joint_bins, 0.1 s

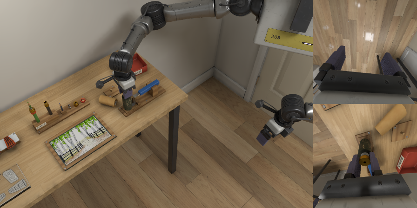R joints 35 74 -32 86 77 -93 -141, 458 -591 122, 0 0 -100, -56 -83 0, 27. L joints 66 24 -77 110 69 -90 137, 445 14 104, 3 -16 -99, -82 56 -11, 94. Torso joints 394. Base. Camera 1200 -133 1108, -58 -25 -78, -37 93 -2

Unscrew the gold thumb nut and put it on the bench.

129 128 127 128 128 128 105 1 128 128 128 128 128 128 128 255 128 128 128 128
